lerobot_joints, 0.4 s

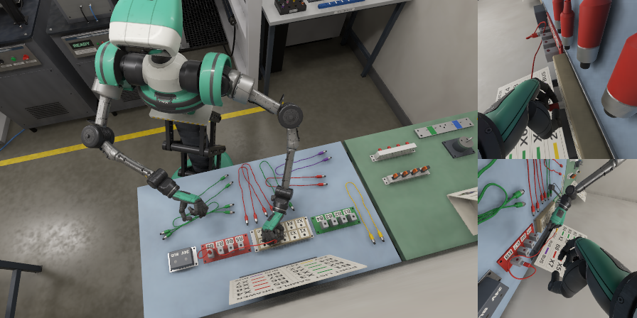R joints 57 13 -80 88 44 -24 -57, 489 205 1027, 79 37 -50, -42 91 0, 14, tips 17 26 106, 17 67 108, 6 43 74, -10 40 66, -21 39 59. L joints 25 76 -69 76 69 29 -56, 492 534 893, 76 47 -45, -57 82 -10, 1, tips 12 -36 105, 18 -58 108, 6 -45 63, -10 -43 55, -22 -42 50. Torso joints 381. Base. Camera 703 451 2021, -46 -12 -88, -20 98 -3
{"right_j1.pos": 57.4, "right_j2.pos": 13.3, "right_j3.pos": -79.6, "right_j4.pos": 88.2, "right_j5.pos": 44.3, "right_j6.pos": -24.5, "right_j7.pos": -56.6, "right_grip.pos": 15, "right_thumb_x.pos": 17.0, "right_thumb_y.pos": 26.3, "right_thumb_z.pos": 106.4, "right_index_x.pos": 17.4, "right_index_y.pos": 67.4, "right_index_z.pos": 107.5, "right_middle_x.pos": 5.9, "right_middle_y.pos": 43.4, "right_middle_z.pos": 73.7, "right_ring_x.pos": -10.2, "right_ring_y.pos": 40.4, "right_ring_z.pos": 66.0, "right_little_x.pos": -21.3, "right_little_y.pos": 39.4, "right_little_z.pos": 59.0, "left_j1.pos": 24.9, "left_j2.pos": 75.8, "left_j3.pos": -68.9, "left_j4.pos": 75.5, "left_j5.pos": 68.8, "left_j6.pos": 29.0, "left_j7.pos": -55.5, "left_grip.pos": 1, "left_thumb_x.pos": 12.5, "left_thumb_y.pos": -35.5, "left_thumb_z.pos": 104.8, "left_index_x.pos": 18.5, "left_index_y.pos": -57.7, "left_index_z.pos": 107.9, "left_middle_x.pos": 6.4, "left_middle_y.pos": -45.3, "left_middle_z.pos": 62.6, "left_ring_x.pos": -10.5, "left_ring_y.pos": -43.0, "left_ring_z.pos": 55.5, "left_little_x.pos": -22.0, "left_little_y.pos": -42.1, "left_little_z.pos": 50.4, "t1.pos": 381.4, "forward.pos": 0.0, "left.pos": 0.0, "turn_left.pos": 0.0}

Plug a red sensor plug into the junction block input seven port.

{"right_j1.pos": 57.4, "right_j2.pos": 13.3, "right_j3.pos": -79.5, "right_j4.pos": 88.3, "right_j5.pos": 44.1, "right_j6.pos": -24.6, "right_j7.pos": -56.5, "right_grip.pos": 15, "right_thumb_x.pos": 17.2, "right_thumb_y.pos": 25.9, "right_thumb_z.pos": 106.3, "right_index_x.pos": 17.0, "right_index_y.pos": 67.3, "right_index_z.pos": 107.6, "right_middle_x.pos": 5.8, "right_middle_y.pos": 43.5, "right_middle_z.pos": 73.9, "right_ring_x.pos": -10.3, "right_ring_y.pos": 40.7, "right_ring_z.pos": 65.2, "right_little_x.pos": -21.3, "right_little_y.pos": 39.4, "right_little_z.pos": 58.7, "left_j1.pos": 24.8, "left_j2.pos": 77.0, "left_j3.pos": -68.6, "left_j4.pos": 77.0, "left_j5.pos": 69.1, "left_j6.pos": 27.8, "left_j7.pos": -55.8, "left_grip.pos": 0, "left_thumb_x.pos": 19.7, "left_thumb_y.pos": -56.4, "left_thumb_z.pos": 92.8, "left_index_x.pos": 22.7, "left_index_y.pos": -35.8, "left_index_z.pos": 93.0, "left_middle_x.pos": 6.5, "left_middle_y.pos": -45.3, "left_middle_z.pos": 62.9, "left_ring_x.pos": -10.6, "left_ring_y.pos": -42.8, "left_ring_z.pos": 55.3, "left_little_x.pos": -21.4, "left_little_y.pos": -41.6, "left_little_z.pos": 50.8, "t1.pos": 381.0, "forward.pos": 0.0, "left.pos": -0.1, "turn_left.pos": 0.0}
